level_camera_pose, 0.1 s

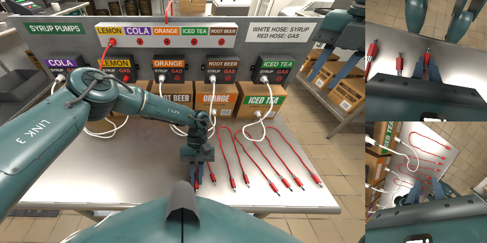R 319 175 305, 2 100 0, 66 -1 -75, 30. L 47 504 211, -1 77 -64, -100 0 1, 14. Base. Head 0 46. Camera 519, 0 72 70, 100 0 0
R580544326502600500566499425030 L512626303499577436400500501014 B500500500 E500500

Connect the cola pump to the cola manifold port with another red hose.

R571550322507600504553499415030 L512626303500577436400500501000
